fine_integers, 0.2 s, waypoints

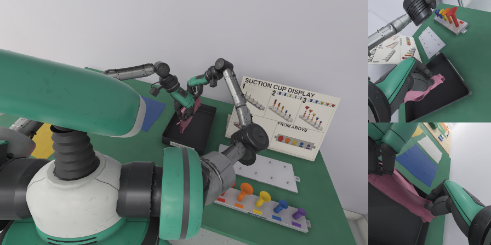R 610 -295 127, 10 -3 -100, 35 94 1, 0, tips 15 37 124, 21 50 126, 2 49 126, -12 47 122, -28 49 109. L 451 -237 130, 9 -2 -100, 35 94 1, 0, tips 15 -42 124, 19 -56 125, 3 -54 126, -13 -48 122, -27 -50 109. Base. Camera -121 -163 619, 74 -11 -67, -4 -99 11
60951,-29490,12732,5353,29950,-125,0,1517,3692,12429,2141,5040,12558,247,4866,12599,-1226,4702,12167,-2789,4888,10935,45087,-23665,13016,5376,30056,-101,0,1531,-4171,12407,1892,-5614,12520,314,-5351,12619,-1306,-4804,12156,-2743,-4980,10876,0,0,0

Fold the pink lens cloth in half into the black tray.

61256,-28529,16178,5366,29958,-189,0,2067,7766,10107,1836,2750,11341,521,3603,11863,-1225,4723,12165,-2766,4964,10933,45356,-22712,16556,5385,30083,-100,0,2115,-8080,9991,1984,-3443,11477,486,-3998,11884,-1288,-4836,12125,-2714,-4912,10965,-9,1,0
